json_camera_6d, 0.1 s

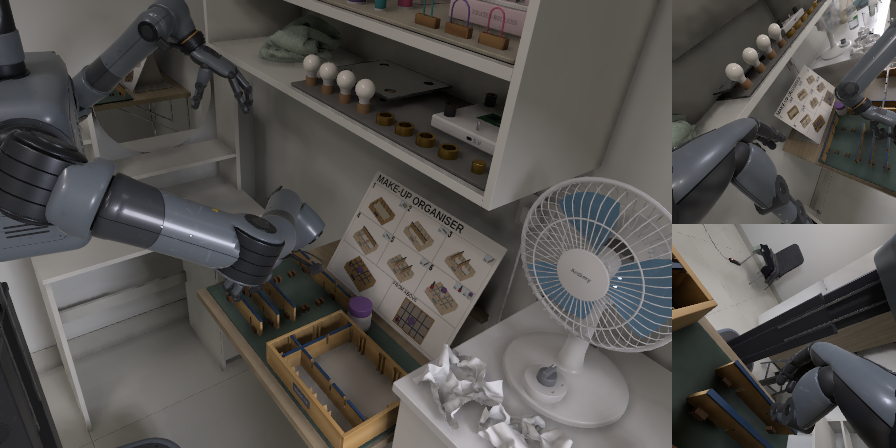R -209 155 1228, -34 61 72, -81 21 -55, 24, tips 17 27 123, 25 67 124, 6 67 124, -13 40 67. L -271 -279 1261, -6 84 53, -100 -5 -4, 96, tips 17 13 122, 29 -106 123, 6 -107 125, -18 -107 121. Base. Camera 1669, 6 -84 -54
{"right": {"position": [-0.209, 0.155, 1.228], "rotation": [0.485, 0.767, -0.420, -0.806, 0.207, -0.554], "gripper": 0.024, "thumb": [0.017, 0.027, 0.123], "index": [0.025, 0.067, 0.124], "middle": [0.006, 0.067, 0.124], "ring": [-0.013, 0.040, 0.067]}, "left": {"position": [-0.271, -0.279, 1.261], "rotation": [0.004, 0.534, -0.846, -0.998, -0.048, -0.036], "gripper": 0.096, "thumb": [0.017, 0.013, 0.122], "index": [0.029, -0.106, 0.123], "middle": [0.006, -0.107, 0.125], "ring": [-0.018, -0.107, 0.121]}, "base": [0.000, 0.000, 0.000]}

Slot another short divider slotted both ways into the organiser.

{"right": {"position": [-0.209, 0.161, 1.235], "rotation": [0.485, 0.767, -0.420, -0.806, 0.207, -0.554], "gripper": 0.017, "thumb": [0.017, 0.030, 0.123], "index": [0.025, 0.064, 0.124], "middle": [0.006, 0.063, 0.124], "ring": [-0.013, 0.040, 0.067]}, "left": {"position": [-0.271, -0.279, 1.261], "rotation": [0.004, 0.534, -0.846, -0.998, -0.048, -0.036], "gripper": 0.096, "thumb": [0.017, 0.013, 0.122], "index": [0.029, -0.106, 0.123], "middle": [0.006, -0.107, 0.125], "ring": [-0.018, -0.107, 0.121]}, "base": [0.000, 0.000, 0.000]}
